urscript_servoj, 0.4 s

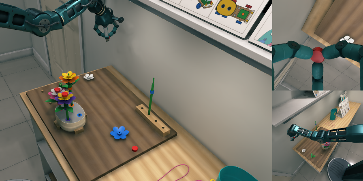R joints -19 55 48 -14 -54 -159, 728 196 1047, 19 6 -98, -98 -3 -19, 18, tips 0 -17 136, 15 9 136, -15 9 136. Torso joints 763. Base. Camera 119 -850 1634, 49 62 -61, 82 -58 7
servoj([-0.3260, 0.9669, 0.8384, -0.2364, -0.9389, -2.7814])
rq_move(223)
set_thumb([0.000, -0.017, 0.136])
set_index([0.015, 0.009, 0.136])
set_middle([-0.015, 0.009, 0.136])
set_torso([0.763])
set_base([0.000, 0.000, 0.0000])

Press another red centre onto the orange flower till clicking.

servoj([-0.3262, 0.9626, 0.8098, -0.2423, -0.9070, -2.7715])
rq_move(249)
set_thumb([0.000, -0.004, 0.125])
set_index([-0.005, -0.002, 0.119])
set_middle([0.004, -0.002, 0.119])
set_torso([0.808])
set_base([0.000, 0.000, -0.0001])
